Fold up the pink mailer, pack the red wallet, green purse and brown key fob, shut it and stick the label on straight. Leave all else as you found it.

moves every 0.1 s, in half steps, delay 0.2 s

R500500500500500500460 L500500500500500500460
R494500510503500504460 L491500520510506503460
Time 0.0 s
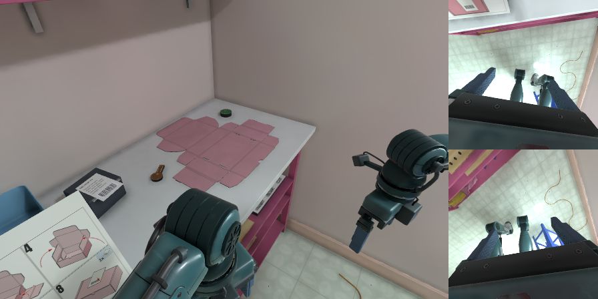C535 R577614334501600499582500557110e650569347 L494605292500600500583500556110e461562225

R483500527505502507460 L480498553526514510460
R470500545508502511460 L468490581540522518460
R459500560511502513460 L460480599550528526461
R454500570512502516460 L457468604553534532500e500502500
R449500579514502517460 L457454604554538539500e499500497
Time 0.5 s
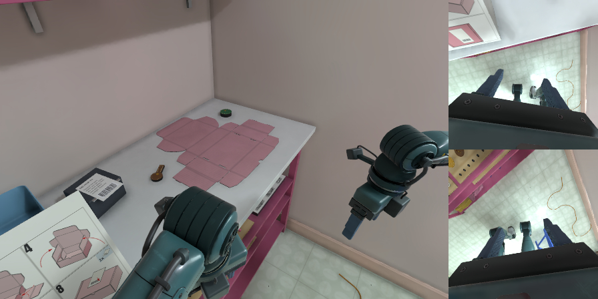C535 R572614341494600504583503556077e649570347 L489604305492597522589498545075e461563226

R447500582514502517460 L463442598552538543500
R447502582514502517460 L468434590548538545500
R446502584514504517460 L475426580545538551500
R446500584514504517463e472502505 L483420571543536554500e499498497
R445500581514502517500 L493418561540536555500e500494496
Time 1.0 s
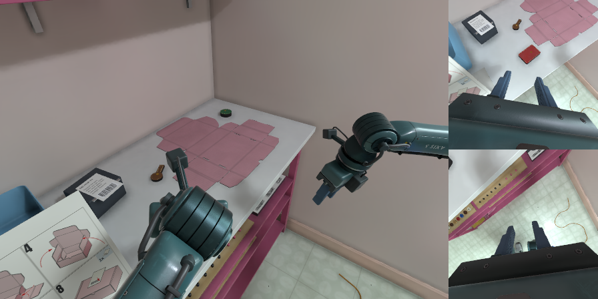C535 R559615360481597514583508555037e644572348 L479592329477573564597516517050e461564226

R447500582514502517500 L501416551538536558500
R447502582514502517500 L510418543536534562500
R444500583513502519500 L517422535534532563500
R446500580513504519500 L525426528531530563500
R452500574514504517500 L530432519528530564500
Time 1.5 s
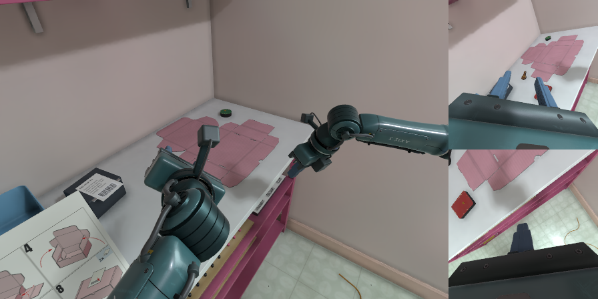C535 R543615385466590527583515554000e634574350 L479568346477527594575567499050e461564226

R460500563513502514500 L539440513527528566500
R468500549511502513500 L543446506526524568500
R478500531508502511500 L549456502525526567500
R490500513 L557466497522528567500
L567480492521530565500
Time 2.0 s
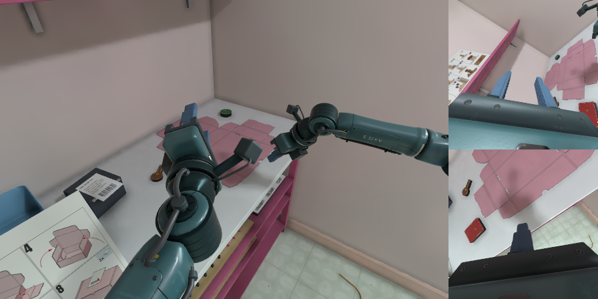C535 R532615402455582537582520554000e624577350 L489551350498494600521597507050e461565226

L580494485519538561500
L586506477518544558500
L588510467521546553500
L584514458525546553500
L575518453529544555500
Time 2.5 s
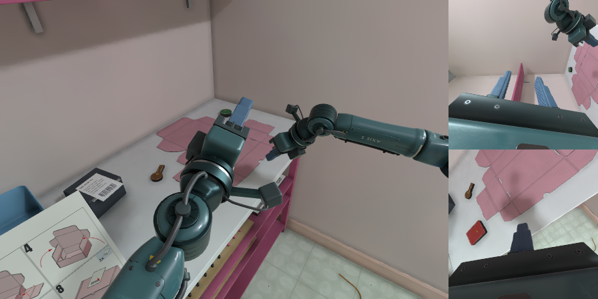C535 R532615403454581537582521554000e624578350 L509549346540486591470591527050e460567227

L562526455532538557500
L549536459534532558500
L538548462535528561500
L529556466534526563500
L520562468531526563500
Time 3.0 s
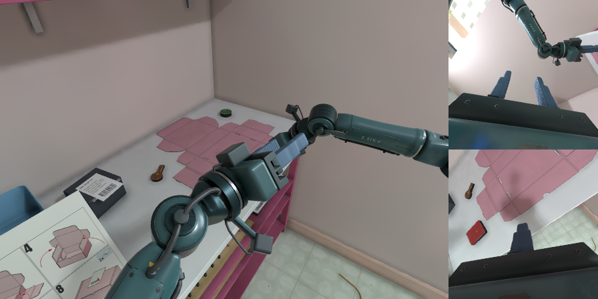C535 R532615403454581537582521554000e624578350 L527556334574496567445553565050e460576229

L511570467528526564500
L503578467528528564500
L493580468526530563500
L482586471523530566500
L472586473520532566500e501480498
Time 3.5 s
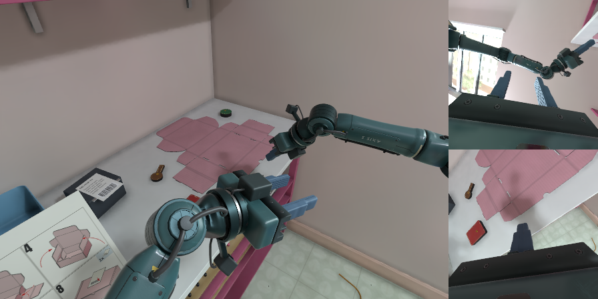C535 R532615403454581538582521554000e624578350 L530575325583528548450497587050e460577229

L458586472518532565500
L447586472516534566500
L435584473511534566500
L425578474507534566500
L413570472501534567500e503476499
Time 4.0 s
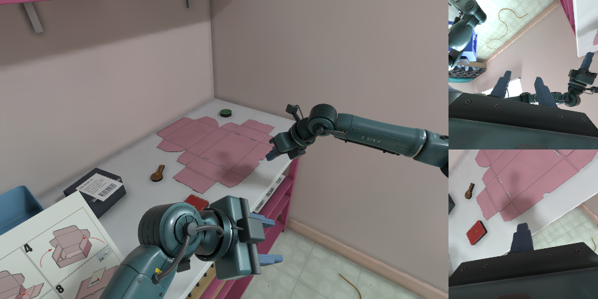C535 R532615403454581538582521554000e624578350 L519599317565568532494462592050e460574228

L403562473498534568500e504470500
L395550471494532568500
L390540468489530565500
L398526470486526558500
L413514476486520549500
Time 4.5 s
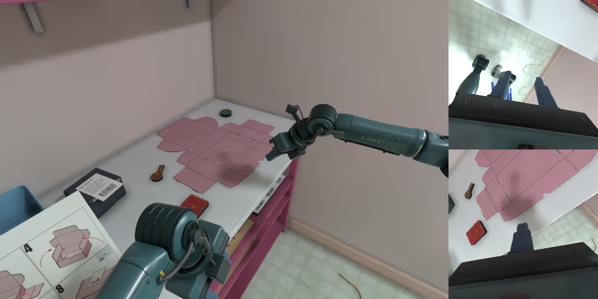C535 R532615403454581537582521554000e624578350 L493616308520597516545476586050e460568227

L443504484489512533500
L477500492
L497500498
hold
hold
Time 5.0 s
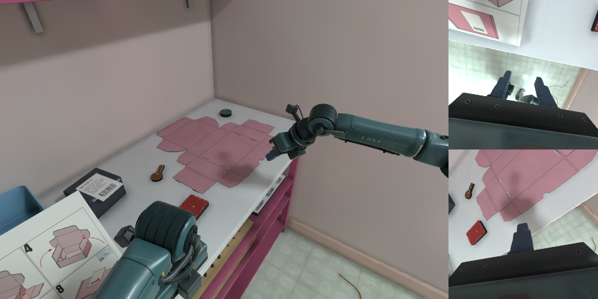C535 R532615403454581538582521554000e624578350 L476619303492599506560500580050e461565227

B501499500
B504495502
B508491503
B511486505
B515482506
B518478508
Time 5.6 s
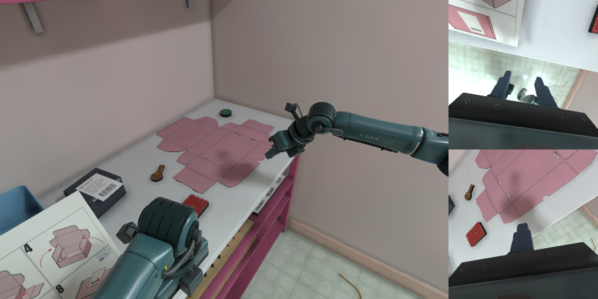C535 R531615406454581537581521554000e624578353 L477619306492599506559500581050e462565229

B521474509
B524471510
B526469511
B528466511
B530465512
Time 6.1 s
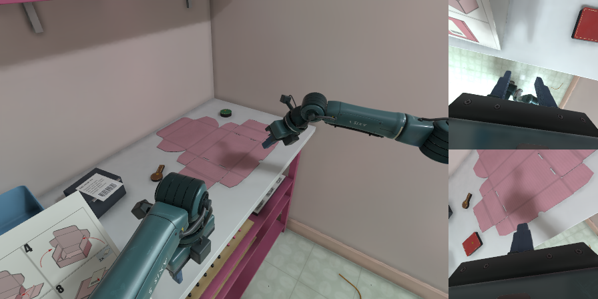C535 R530615421453581536579521557000e625578370 L479619319492599506557500582050e466565241

B530464512
B531463513
B530464513
B530464513
B528466512
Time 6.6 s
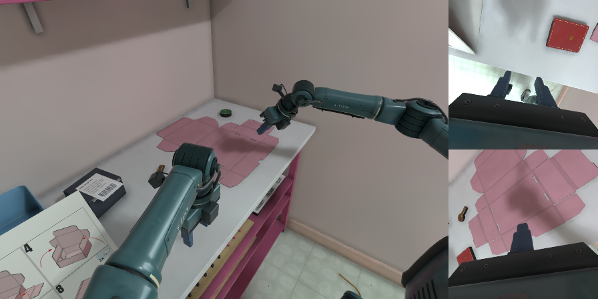C535 R528615443451581533577521561000e624578396 L482619339491599505553500585050e472565260

B528467511
B526469510
B523473509
B520476509
B517479507
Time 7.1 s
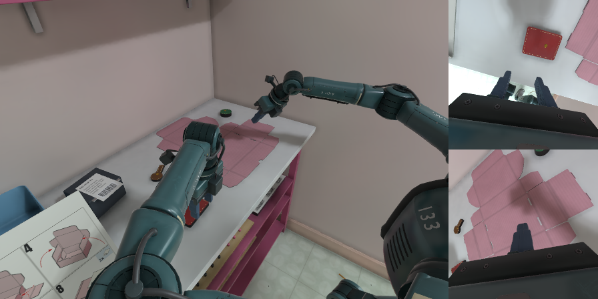C535 R525615463450581531574521564000e623578421 L483619357491599505549500587050e477565278

B513483506
B510488504
B507492503
hold
hold
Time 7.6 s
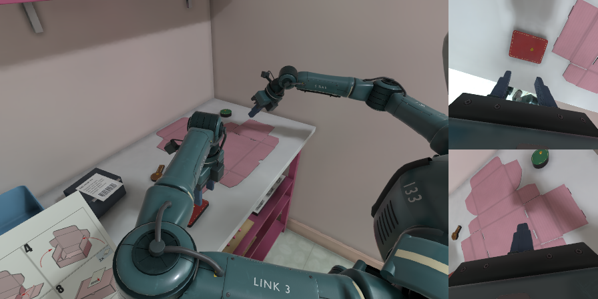C535 R523615473449581530572521566000e622578435 L484619366491599505547500588050e480565288

hold
hold
hold
hold
L501524498
L501548498500502500500
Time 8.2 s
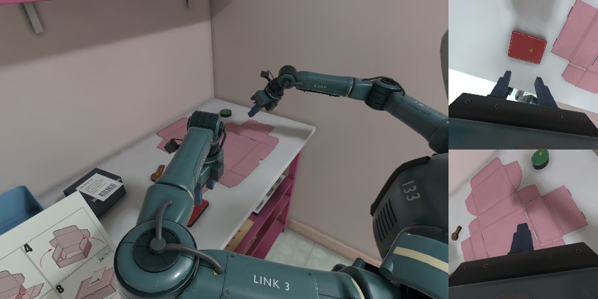C535 R522615474449581530572521566000e622578436 L484619367491599505547500588050e480565289

L501558498
L504556498
L504556498502502501500
L501554498
L501548498
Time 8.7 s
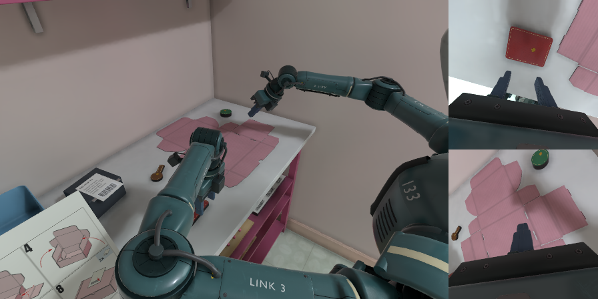C535 R522615474449581530572521566000e622578436 L484630366491600505548500588050e479570289

L500538500
L500526500
L496518502
L484508508
L470502515
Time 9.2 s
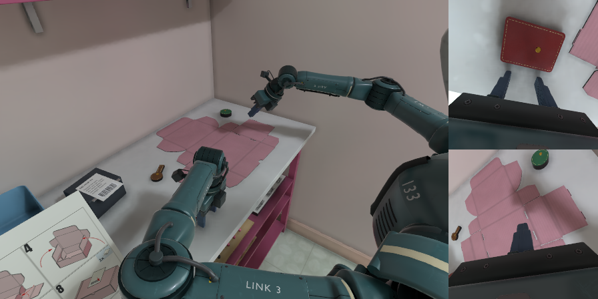C535 R522615474449581530572521566000e622578436 L485642366491599505548500587050e478575289

L464500513
L461500505
L453500498
L446500498
L440500499e500496503
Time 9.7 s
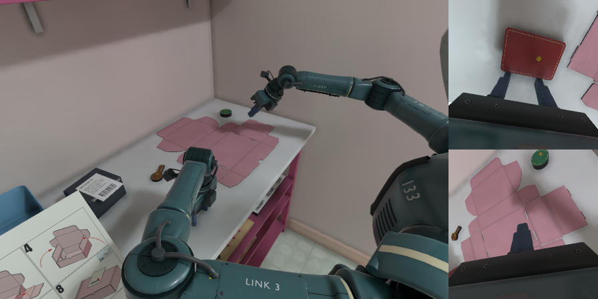C535 R522615474449581530572521566000e622578436 L477643368491599505548500587050e478576291

L438500497
L441500497
L446500498
L457500499
L470498499
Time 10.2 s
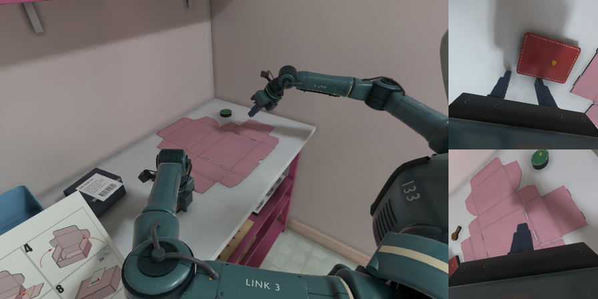C535 R523615474449581530572521566000e622578436 L461643367491599505548500587050e478576291

L490492500
L508482503500502503460
L519460518504508511460
L527442534509516517460
L538440555511518521463
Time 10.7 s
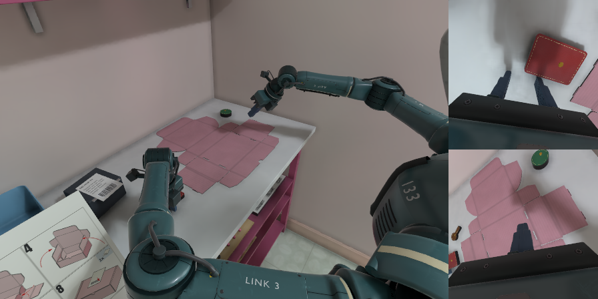C535 R522615474449581530572521566000e622578436 L455641367490599505549500587046e478576292

L549452574511518521500
L554462586509516517500
L558468589508514516500
L558474589508514516500
L558478589509514515500
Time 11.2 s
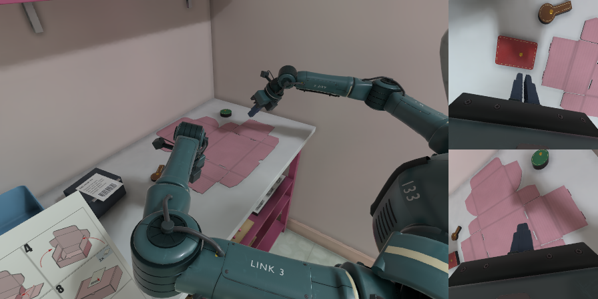C535 R522615474449581530572521566000e622578436 L466627384475595517562502579001e481570299

L556478590510514516500e534484570
L558478591509514517500e540484569
L554480583508514516500e542488566
L549482574509514515500
L537482560507512513500
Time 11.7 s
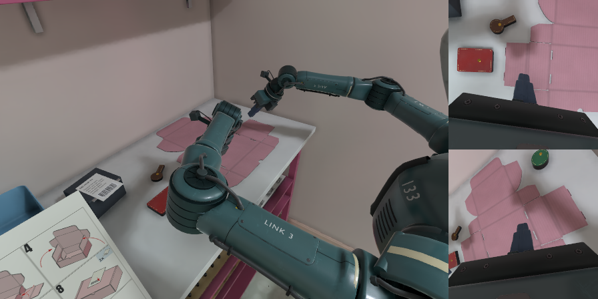C535 R522615474449581530572521566000e622578436 L482621409463589528571507570000e489566319

L528484545507510511500
L515492522
L505498507
hold
hold
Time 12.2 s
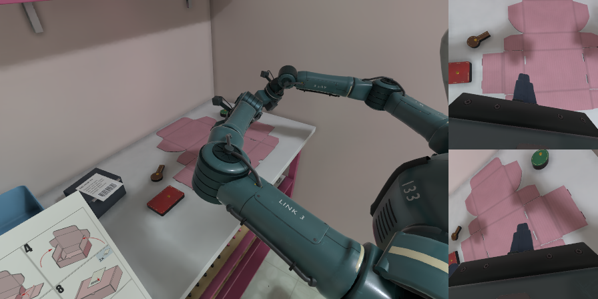C535 R523615474449581530572521566000e622578436 L491617423458583537577511563000e497565330

R498528516501500498500 L480528502499500502500
R492558532502502497500 L461554505498498503500
R490572538502502497500 L453568508
R493568538504502498500 L455564508498498503500
R493566538505502497500 L455562508498498503500
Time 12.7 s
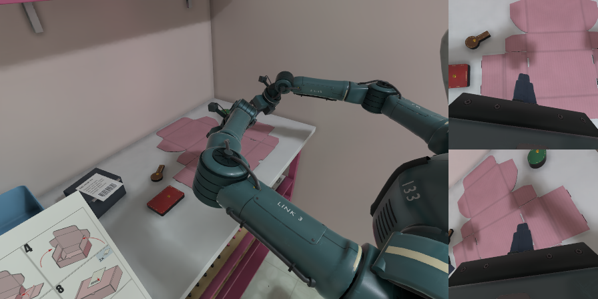C535 R521623478451581531573519565000e620581435 L485624424456583536576513564000e497568330

R493566535 L458562508498498503500
R495552522503500500500 L473552505499498502500
R499538507 L492538501
R502526501 L500526500
R501520498 L503520500
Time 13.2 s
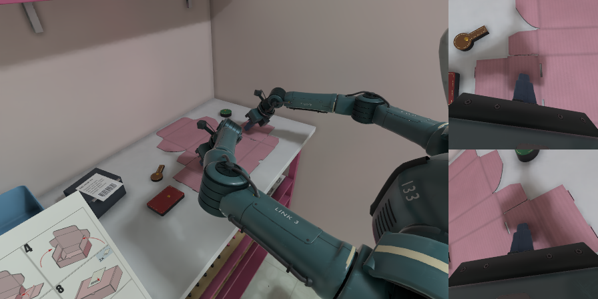C535 R520639486452581534574516566000e613589433 L476640426454583533575515565000e498578334

R507520491 L510518490
R518520481 L520518480
R526520470 L528520471
R530520465 L533520465
R535520462 L538520458
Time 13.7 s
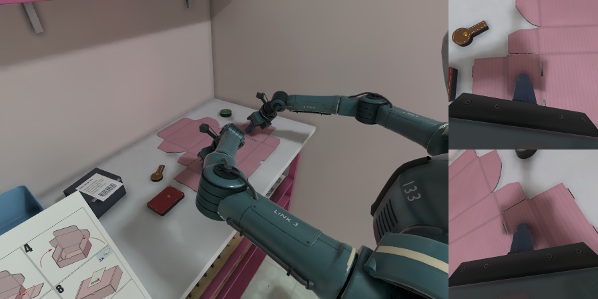C535 R522640484451579536574516566000e616590434 L478641423453581535574515565000e497578332

R538520458 L540520455495498496500
R540520455 L543520455
R541518454 L544520453
R541518454 L546520452
R543518452497498495500 L545522449
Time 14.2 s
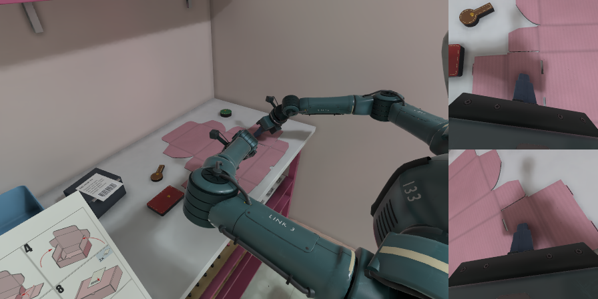C535 R531640474450579536574516566000e628589437 L487641414453581535574515566000e492575326

R543518452 L545522449
R541518454 L545522449
R540518455 L544522451492498494500
R539518457 L543522452
R538518458 L539522454
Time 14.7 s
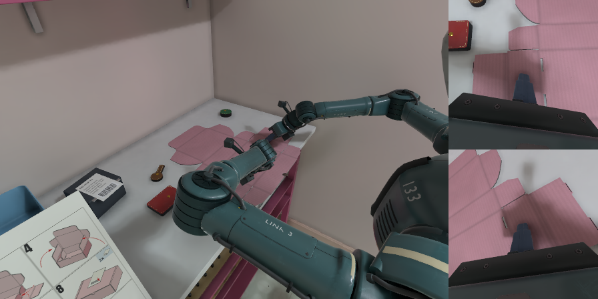C535 R541641463450579536573516567000e641588437 L498641402452580536574515566000e489573321

R534518463 L535522459
R530518468 L531522464
R527518473 L528522468
R518518481 L519522476
hold
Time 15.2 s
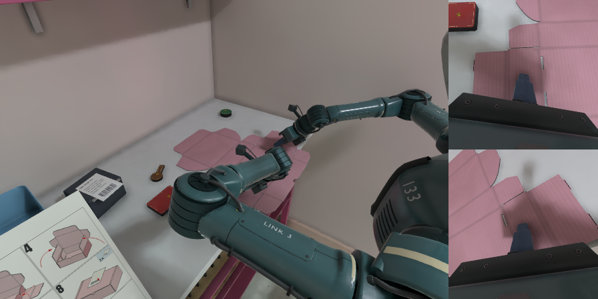C535 R548641455451579535573516567000e649588437 L505641394452580535573514567000e488571319

hold
hold
R505516497495498496500 L505518491
hold
R509516492 L509516489
R513516490 L511516486
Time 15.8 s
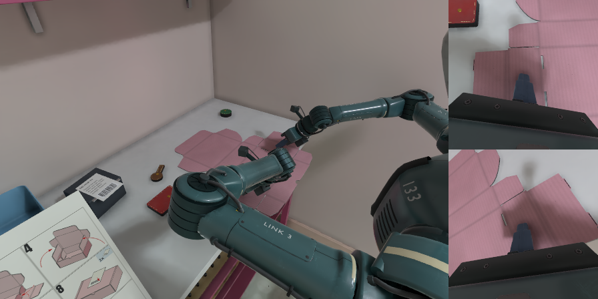C535 R550641453450580535573516567000e651588436 L507641392453581535573514567000e488571318

R516516487498502496500 L511516486
R514516488 L511516486
R512516491
R508516493
hold
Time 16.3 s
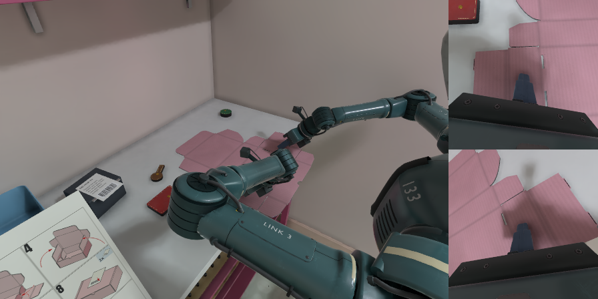C535 R551641451450579535573516567000e653588436 L509641390453581534573514567000e488571318

hold
Re496484502
Re495466503
Re492462504
Re489462501 Le500504503
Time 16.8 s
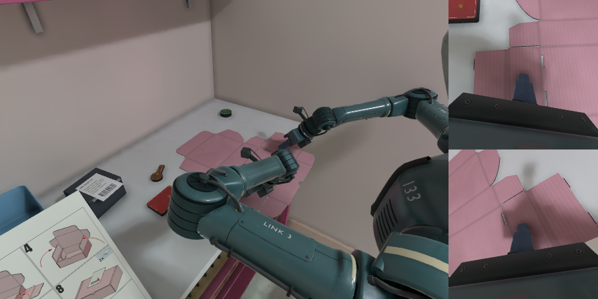C535 R552641451450579535573516567000e653587436 L509641390453581534573514567000e488571318

Re489458501
R504516495e487458500
Re486458499
Re484456498
Re475452496
